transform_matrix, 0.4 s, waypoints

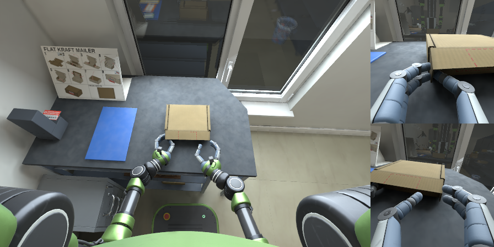R 433 -103 896, 98 12 -17, 15 -97 17, 39, tips 0 -28 145, 12 28 147, -12 28 147. L 495 101 856, 98 -13 -14, -15 -99 -7, 0, tips 0 6 142, 12 -10 145, -12 -8 145. Base. Head 0 60. Camera 95 0 1699, 50 0 -87, 0 -100 0
right matrix: 0.143 0.145 0.979 0.433 0.193 -0.974 0.116 -0.103 0.971 0.173 -0.168 0.896; gripper: 0.039; thumb: 0.000 -0.028 0.145; index: 0.012 0.028 0.147; middle: -0.012 0.028 0.147
left matrix: 0.131 -0.146 0.981 0.495 -0.089 -0.987 -0.135 0.101 0.987 -0.070 -0.142 0.856; gripper: 0.000; thumb: 0.000 0.006 0.142; index: 0.012 -0.010 0.145; middle: -0.012 -0.008 0.145
base: 0.000 0.000 0.000
head: 0.001 1.047

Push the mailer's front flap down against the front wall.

right matrix: 0.266 0.448 0.853 0.493 0.380 -0.862 0.335 -0.073 0.886 0.235 -0.400 0.956; gripper: 0.040; thumb: 0.000 -0.029 0.145; index: 0.012 0.028 0.146; middle: -0.012 0.028 0.146
left matrix: 0.147 -0.149 0.978 0.495 -0.091 -0.986 -0.137 0.101 0.985 -0.068 -0.159 0.851; thumb: 0.000 -0.010 0.133; index: 0.012 0.005 0.138; middle: -0.012 0.005 0.139
head: -0.002 1.047
